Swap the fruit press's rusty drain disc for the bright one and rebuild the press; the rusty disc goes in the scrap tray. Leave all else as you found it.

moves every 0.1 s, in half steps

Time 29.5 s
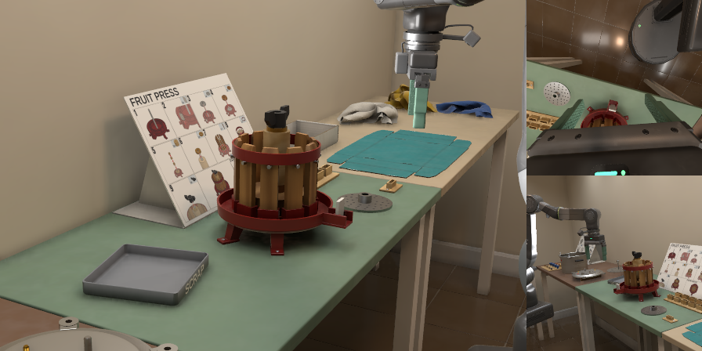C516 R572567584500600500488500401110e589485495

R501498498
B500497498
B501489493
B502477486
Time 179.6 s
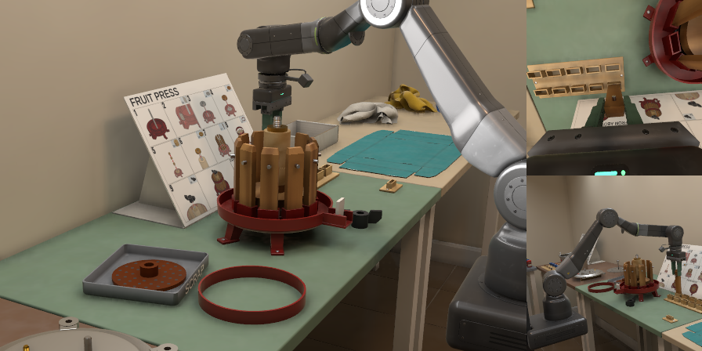C516 R507598669500600500453500412033e561513599

R502444494502494501500
R502446488500486500500
R503458474500468500500
R504470459500446500500
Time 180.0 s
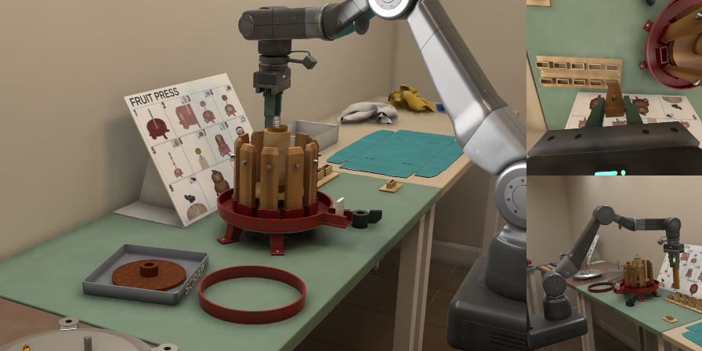C516 R507588665500600500470500405033e564509596

R508476450500432500500
R507478445500428500500
R508478443500426500500
R508478443500426500500
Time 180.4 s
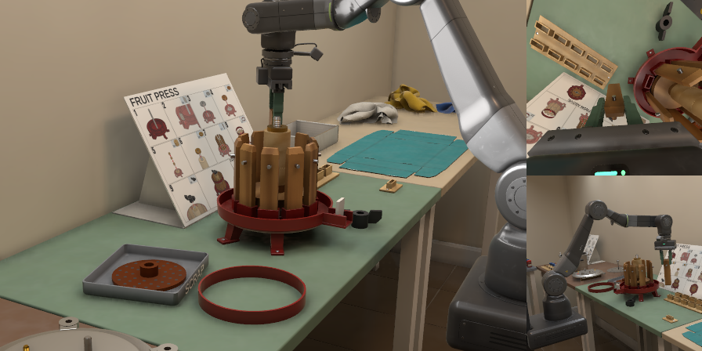C516 R509584654500600500523500403033e568502588

R508478443500424500500
R508478443500424500500
R506478443500426500500
R507478445500426500500
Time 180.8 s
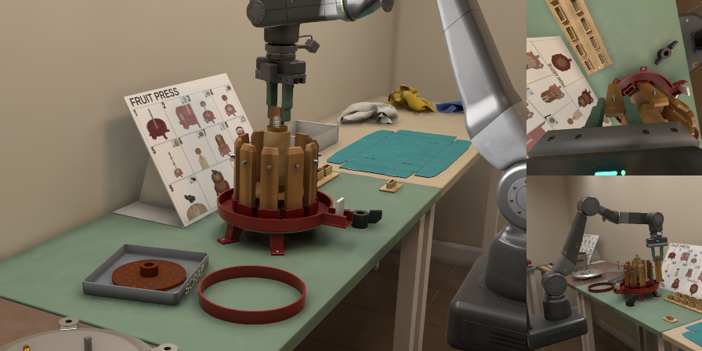C516 R510579642500600500572500430033e573496580

R507478445500424500500
R506480447500426500500
R506490453500438500500
R507502464498452499500
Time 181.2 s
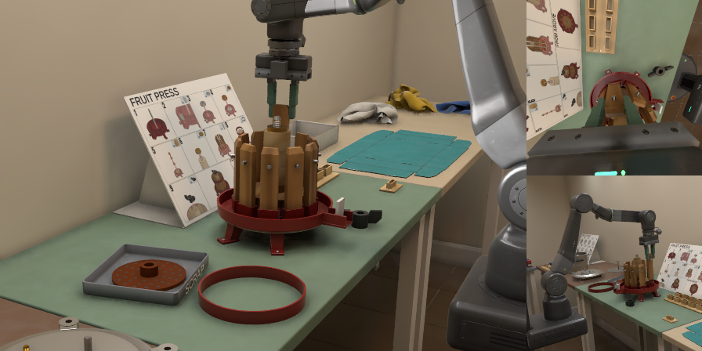C516 R512577632500600500596500473033e578491573

R504516478498472499500
R502524490500488500500
R503520497
R503508499
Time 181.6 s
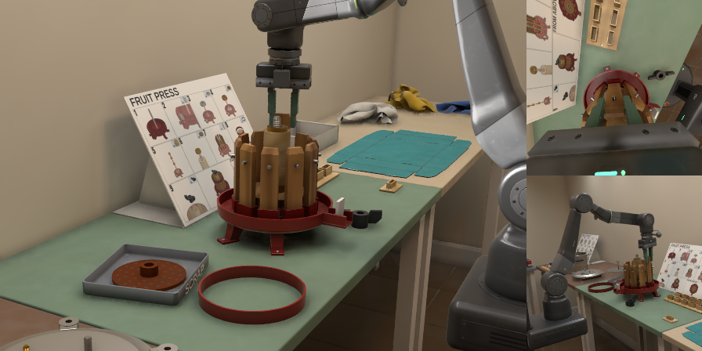C516 R512581630500600500598500482033e578491572

hold
hold
R502500501
R504502501
R504506501
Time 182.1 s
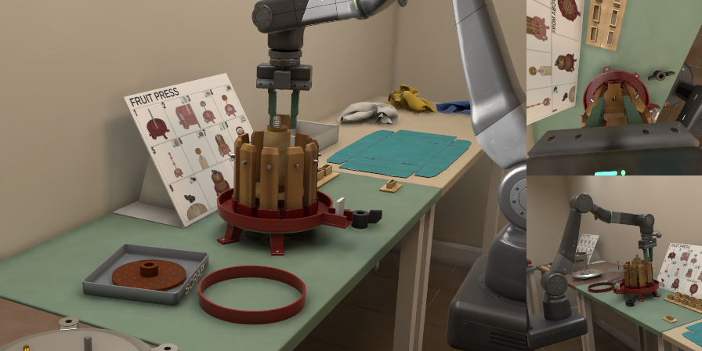C516 R512581630500600500598500482033e578491572

R502508501
R501510498
R501510498
R503508499
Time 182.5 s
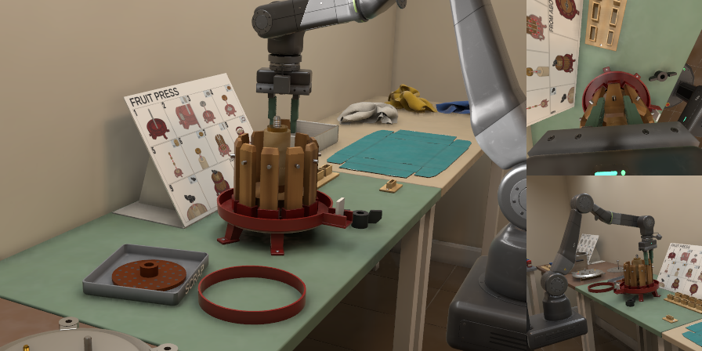C516 R512584630500600500598500482033e577492573

R503508499
R501508498
R501508498
R503508499
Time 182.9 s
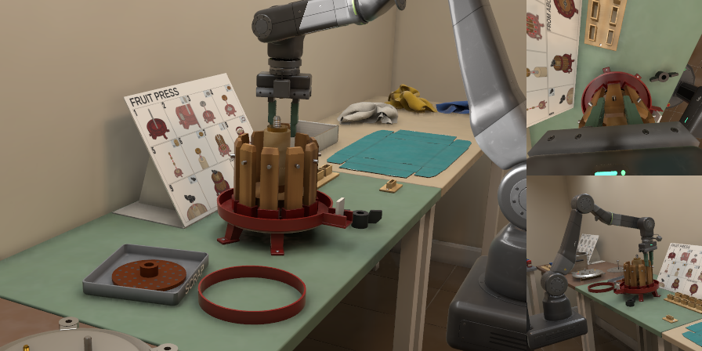C516 R512586630500600500598500482033e576492573

R503510499
R503510499
R501510498
R501508498
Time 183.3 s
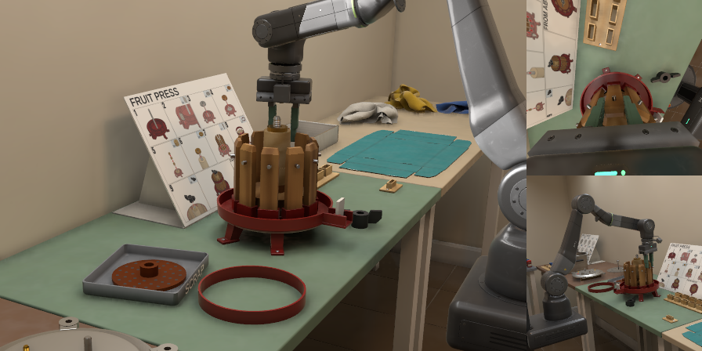C516 R512589630500600500598500482033e576493573

R501508498
R503506499500500500510
R502502501500500500507
hold
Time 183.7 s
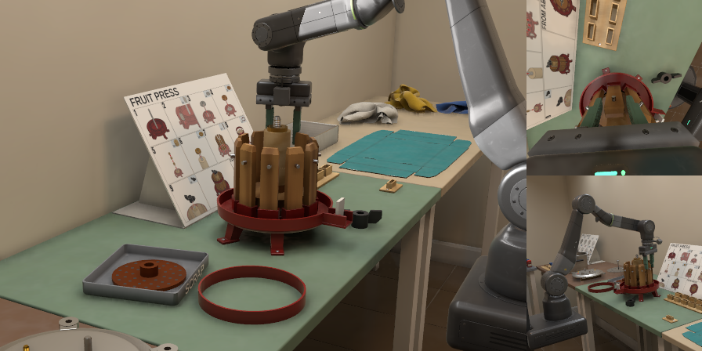C516 R512590630500600500598500482043e575493574

R501500498
hold
hold
hold
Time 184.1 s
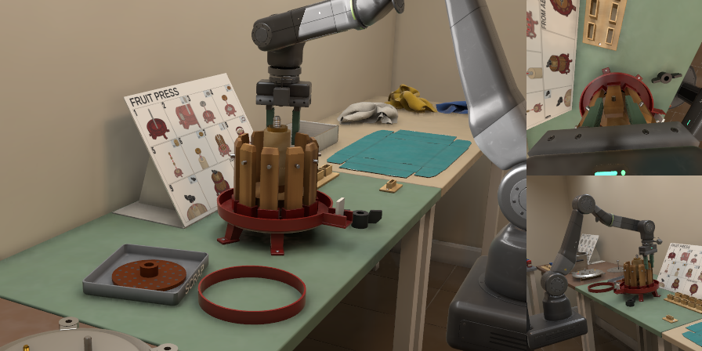C516 R512590630500600500598500482040e575493574

hold
hold
R503474499
R503450497
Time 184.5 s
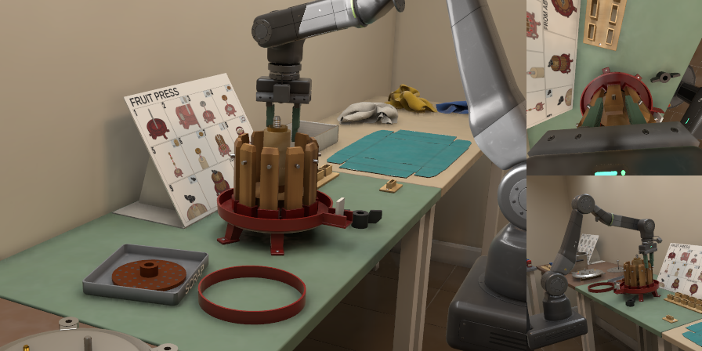C516 R512587630500600500598500482040e576493573

R509436488
R517434472500504500480
R529440443500510500500
R540452412500514500500
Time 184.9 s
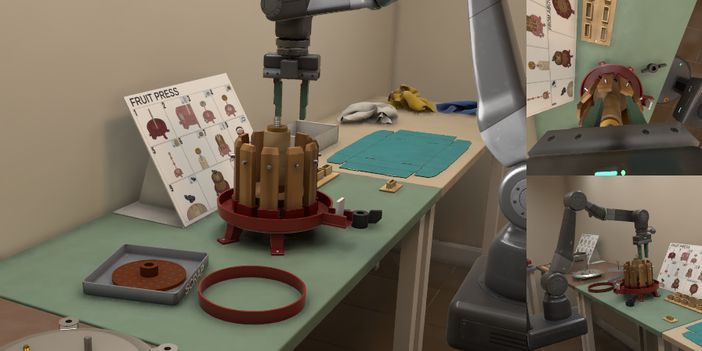C516 R517574621500600500597500477040e584488567

R541470392500518500500
R536488383500520500500
R525514379498518499500
R515534378498518499500
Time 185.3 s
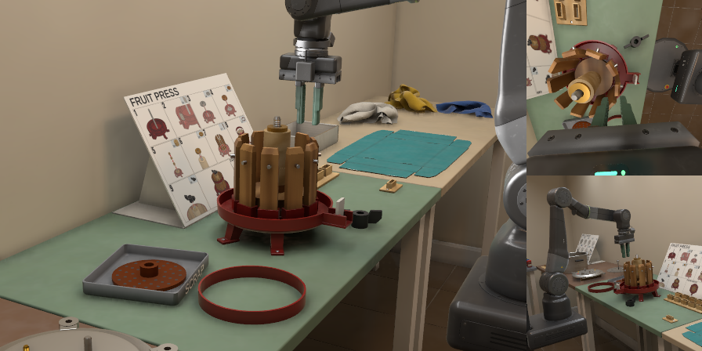C516 R523573596500600500593500464020e598482555

R507548381498518499500
R504554384500516500500
R503558386500516500500
R501558386498516499500
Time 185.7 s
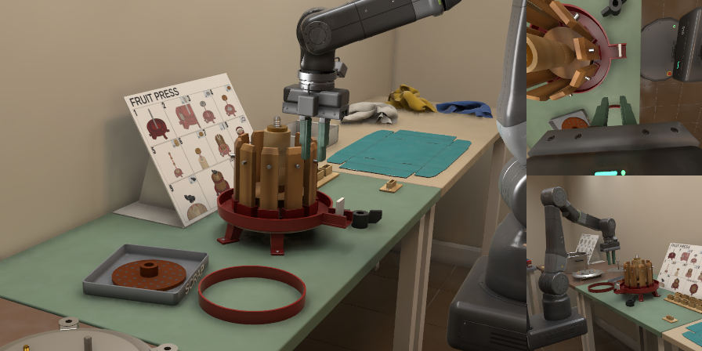C516 R524585571500600501588500452020e602481549

R498558387498518499500
R494558387497518501500
R490558388499516502500
R485560388500516500500
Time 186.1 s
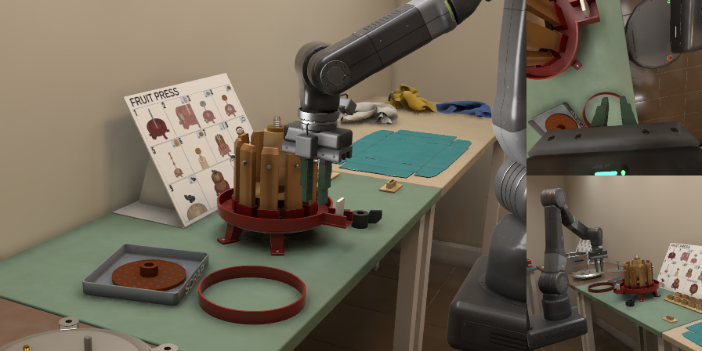C516 R523598547500600501581501442020e597482544

R478560390498516499500
R471560392497518501500
R463560395497518501500
R461560401497516501500
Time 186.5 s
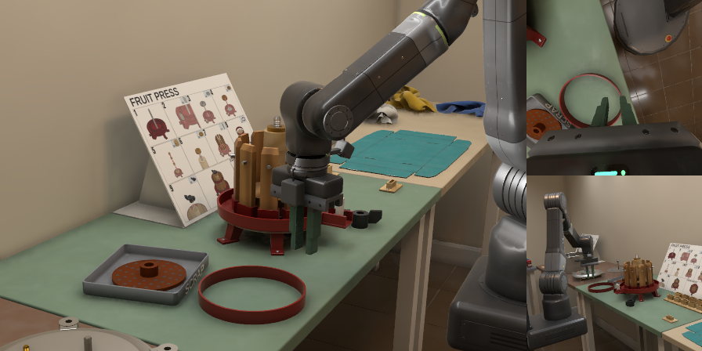C516 R517611524500600501573500432020e584487534

R467554422497512501500
R475548446499508502500
R484542473
R495536492
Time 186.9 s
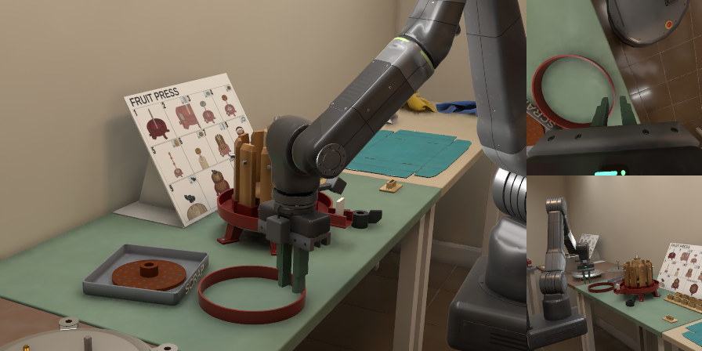C516 R512621514500600501569501428020e574492525

R498520499498500499500
R500508500
R500502500
hold
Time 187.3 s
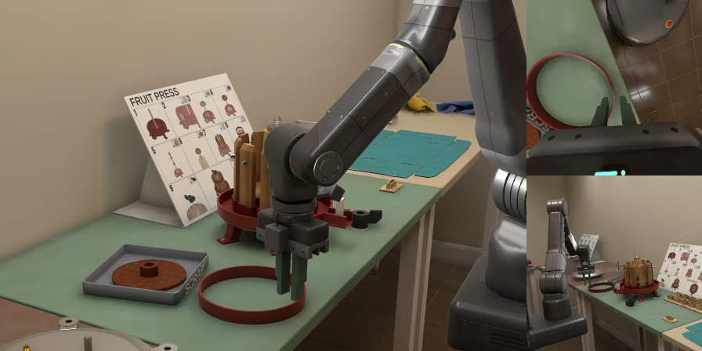C516 R512623514500600500569500428020e571494524

hold
hold
hold
R501498503
R501498504
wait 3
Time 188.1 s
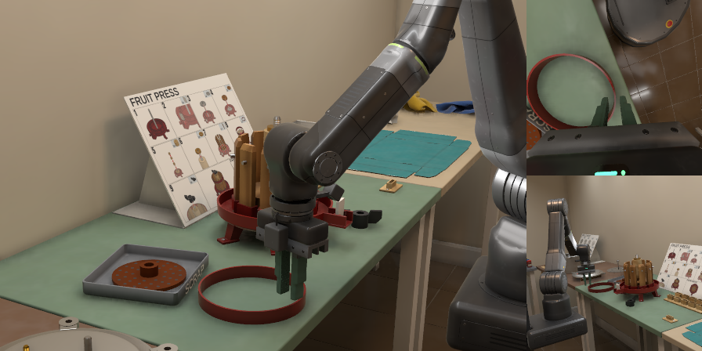C516 R512623514500600500569500428020e571494525

R504514501
R504530501
R504536501
R504530501
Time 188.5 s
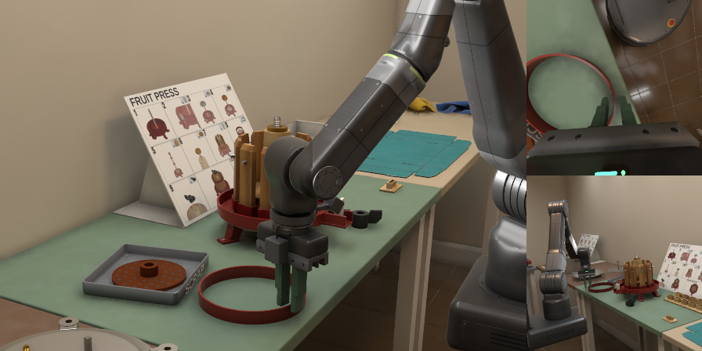C516 R512629514500600500569500428020e568496523

R504516501
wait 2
R501498503500500500480
hold
R500500500
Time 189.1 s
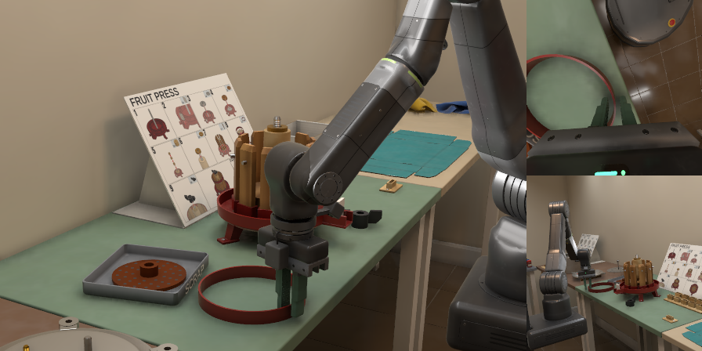C516 R513630514500600500569500428014e567497522

hold
R502500501
hold
hold
R502480501
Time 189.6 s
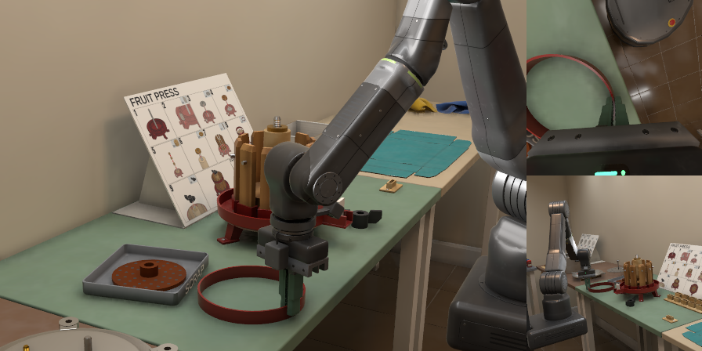C516 R513630514500600500569500428004e567497522

R503460503
R506446513
R513438524501500503500
R521426542
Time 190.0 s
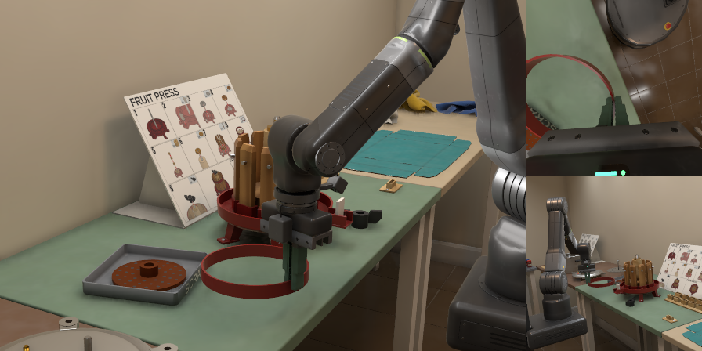C516 R514619518500600500569499428004e574492527

R528414557
R534406565
R537404569
R538402571
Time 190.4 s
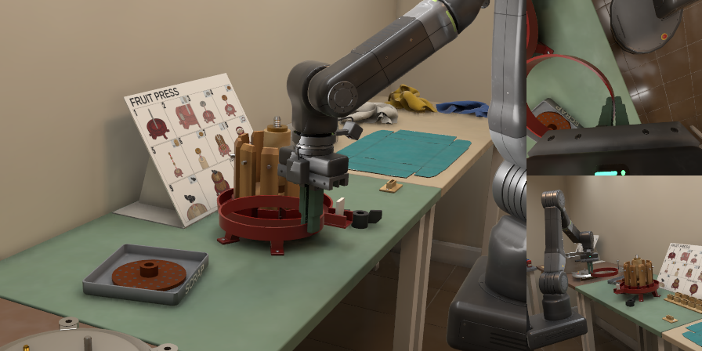C516 R521599532500600499569499428004e591484538

R536402571
R535402572
R535402574
R531406579
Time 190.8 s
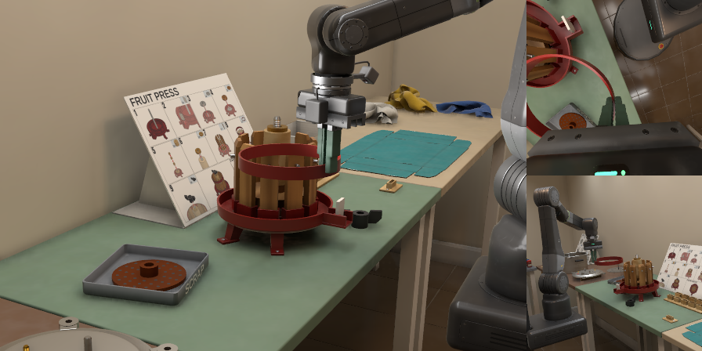C516 R529578547500600499569499428004e610480546

R524414587
R511430600
R498446610
R488466617
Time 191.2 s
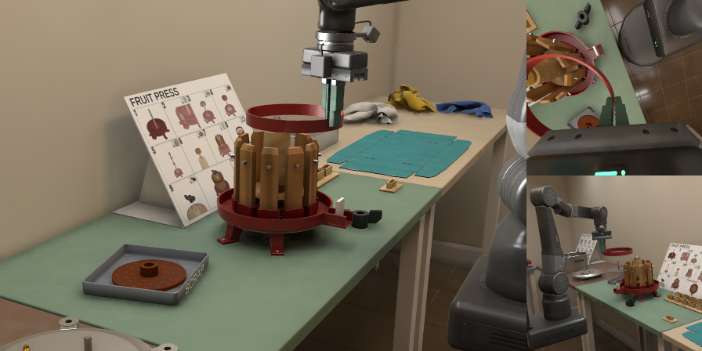C516 R531565569500600499569499428004e617480548

R478484620
R471504611
R468522595
R476542566
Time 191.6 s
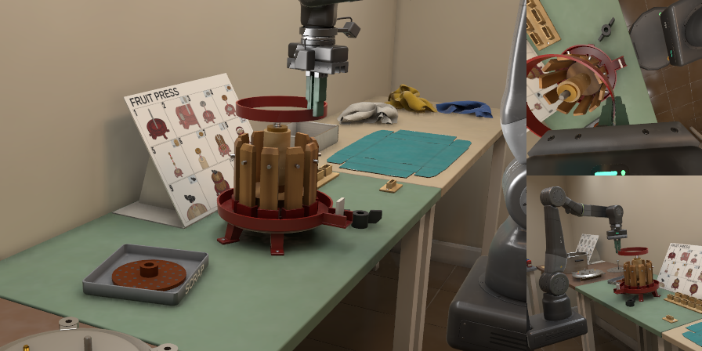C516 R525567590501600499569499428004e605481551

R486554538
R495550515
R499538504
R500522500
